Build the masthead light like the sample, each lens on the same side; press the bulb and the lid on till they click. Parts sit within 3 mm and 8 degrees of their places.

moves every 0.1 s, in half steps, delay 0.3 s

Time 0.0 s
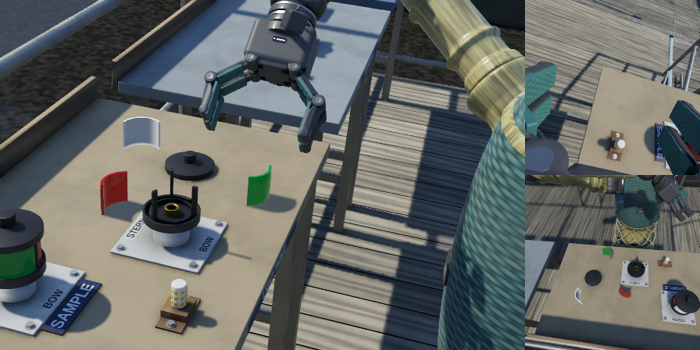C531 R508604449475564427404497529112e562573604

hold
R497514497504506494500
R490538495511516483500
R481568495517530472500
R473592496524544463500
R466604500528556461500
R462604506528562466485
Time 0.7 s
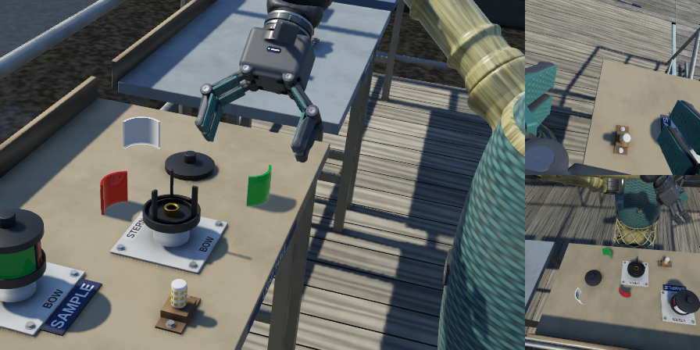C531 R506612448475571434409506540112e560567599

R462600513526566473500
R463594514526570479471
R463586514525572488500
R461578515524572495494
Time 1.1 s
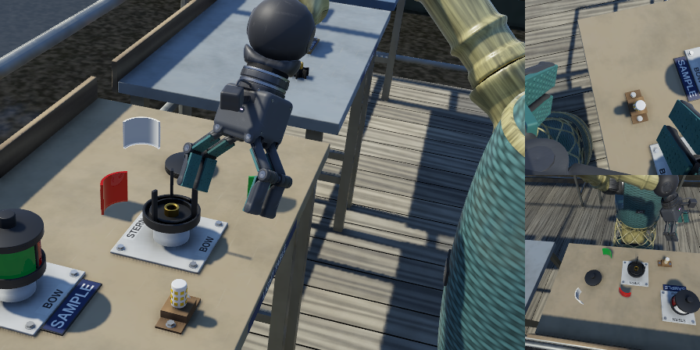C531 R497637450473589465444515581091e557549579

R466562517520562501500
R474542516515548505500
R485524510508530505500
hold
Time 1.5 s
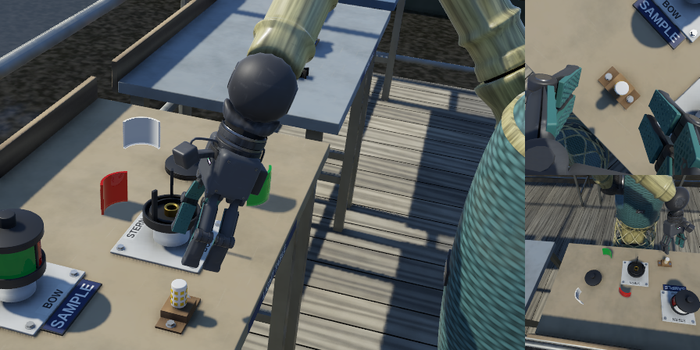C531 R490651453467594491484504599076e555533549

hold
hold
hold
hold
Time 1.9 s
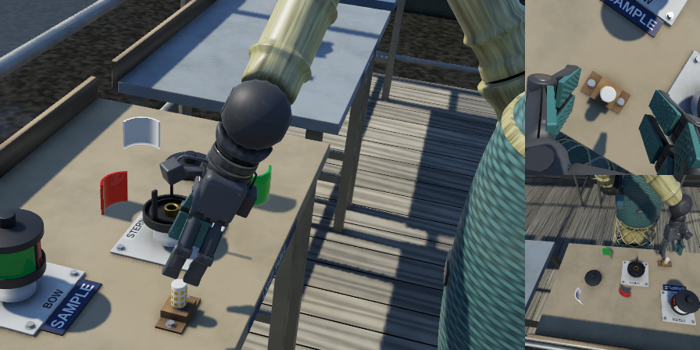C531 R488654454464593499498500600076e556530540

R500500500
R499500498
R501500497
hold
hold
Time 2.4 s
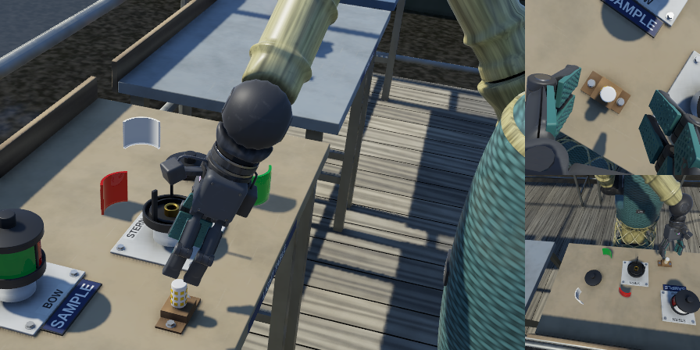C531 R488654454464593499497500600076e556530540

R500504500500500500482
R499526498
R497548497500500500470
R495556498
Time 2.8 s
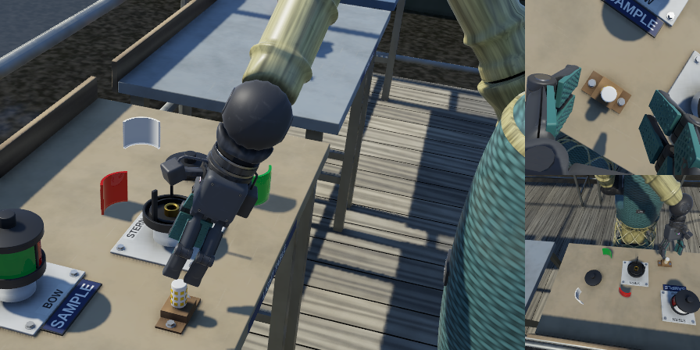C531 R488655454464593499497500600074e555530540

R497552499500500500491
R499538498
R497524499
R497512499
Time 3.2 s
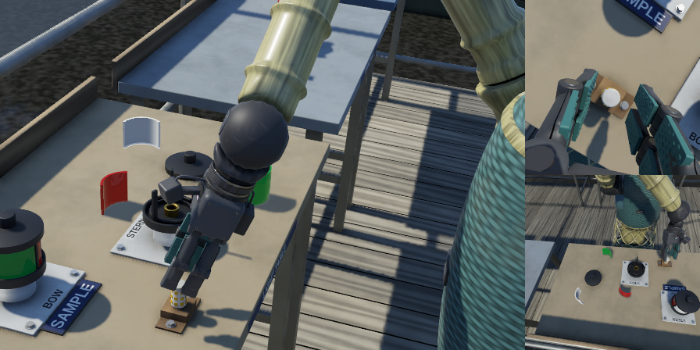C531 R487664454464593499497500600041e550533534

Re503496490
hold
R502498499500500500464
hold
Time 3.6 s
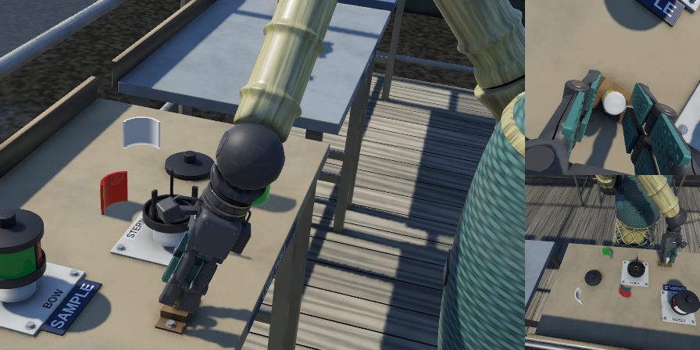C531 R486669453464593499497500600036e549533532

hold
hold
hold
hold
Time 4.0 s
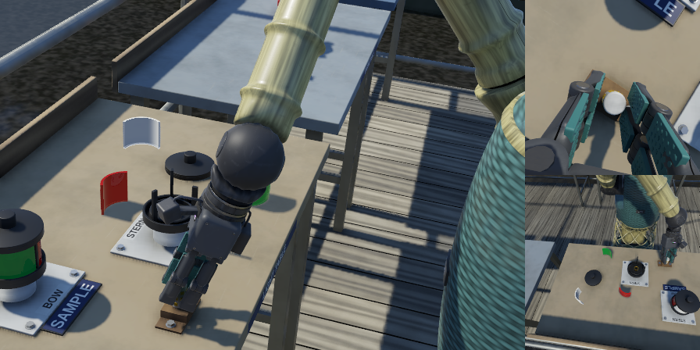C531 R487669453464593499497500600020e549533532

hold
hold
R498498501
hold
R501500502
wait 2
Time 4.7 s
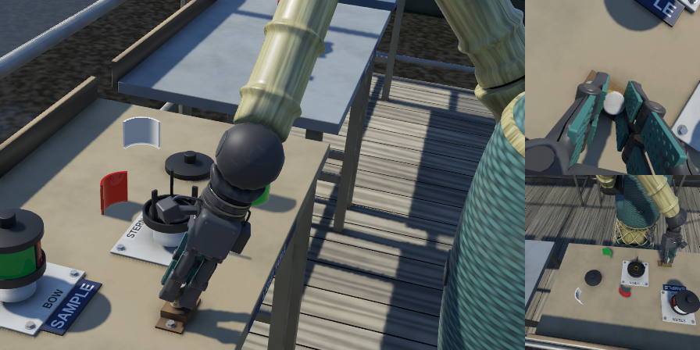C531 R486669454464593499497500600020e549533532

R500488500
R500476500
R500462500
R500456504
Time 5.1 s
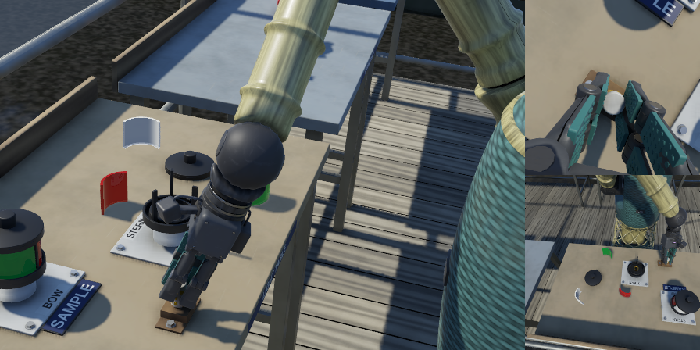C531 R486667454464593499497500600020e550533532

R496454527500504500500
R491454559497510499500
R487450584495514498500
R486450598493518498500
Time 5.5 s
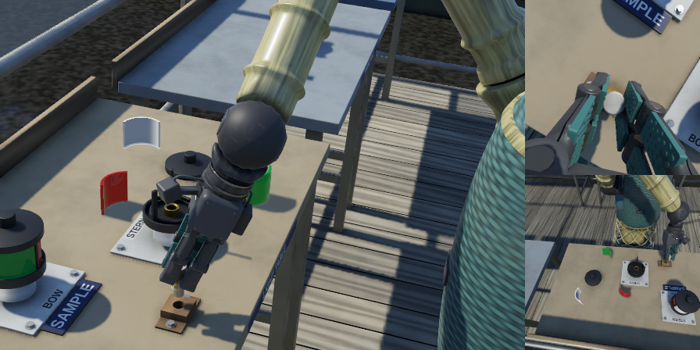C531 R486659456464593499499500600020e554531539

R485452600496522500500
R486456602500524500500
R486464602506522500500
R484472598509520501500
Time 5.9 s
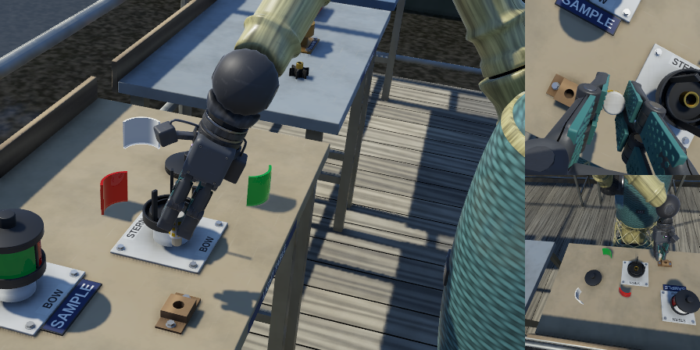C531 R483648476465594499511505599020e564531558

R487490578508514499500
R490502553506508500500
R495506526
R498502507
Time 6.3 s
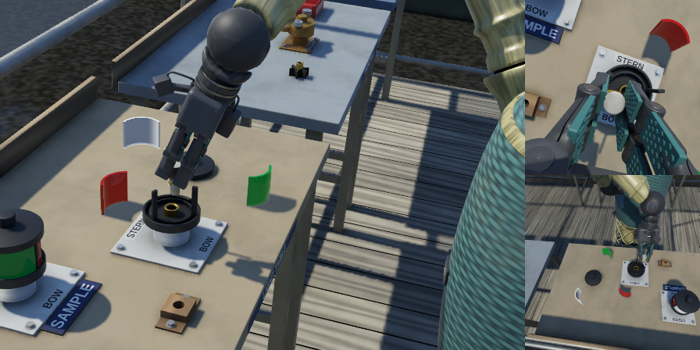C531 R480643496465594507525502597020e573531568

hold
hold
R497512499
R495524498
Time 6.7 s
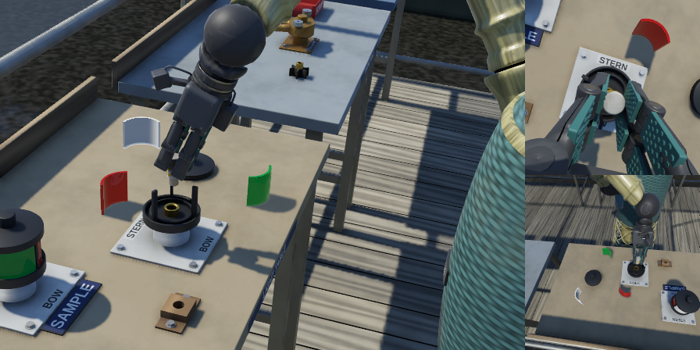C531 R480643500465593510526500596020e573531568

R495540498
R497548499
R500546500
R502536499
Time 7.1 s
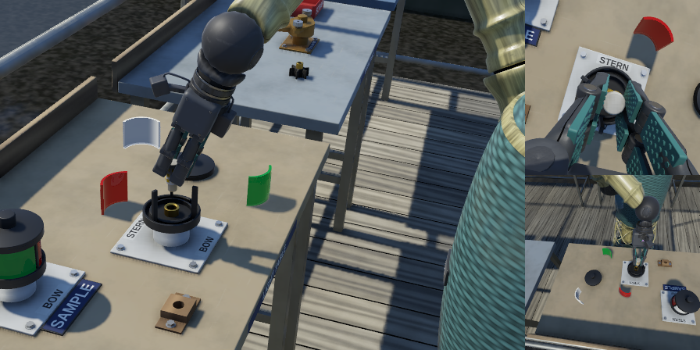C531 R479648499465593510526500596020e570532567

R502528499
R500532500
R498528501
R498530501
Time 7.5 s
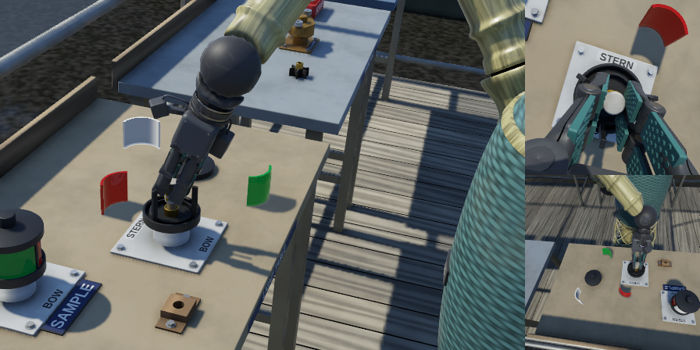C531 R479657499465593510526500596020e566533565

R498532501
hold
hold
R500516500
